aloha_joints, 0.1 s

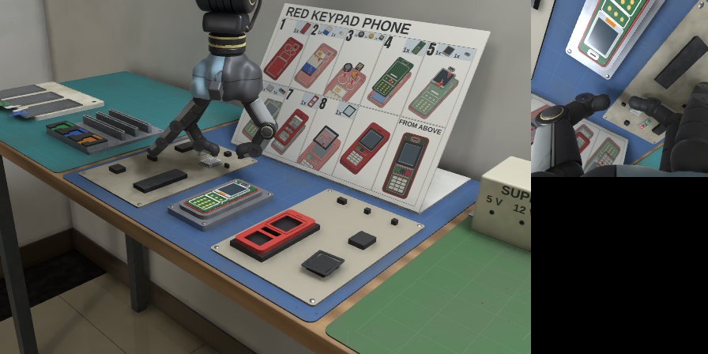R joints 27 53 22 93 -29 41 -94, 769 -167 44, 0 -1 -100, -23 97 -1, 28, tips 0 -27 157, 30 122 159, 0 25 160, -30 123 159. Torso joints 583. Camera -11 -569 398, 84 36 -41, 40 -92 3
[0.478, 0.917, 0.388, 1.615, -0.508, 0.707, -1.639, 0.18, 0.000, -0.027, 0.157, 0.030, 0.122, 0.159, 0.000, 0.025, 0.160, -0.030, 0.123, 0.159, 0.583]

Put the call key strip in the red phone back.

[0.467, 0.969, 0.468, 1.541, -0.587, 0.770, -1.880, 0.19, 0.000, -0.026, 0.158, 0.030, 0.125, 0.156, 0.000, 0.025, 0.160, -0.030, 0.125, 0.156, 0.583]
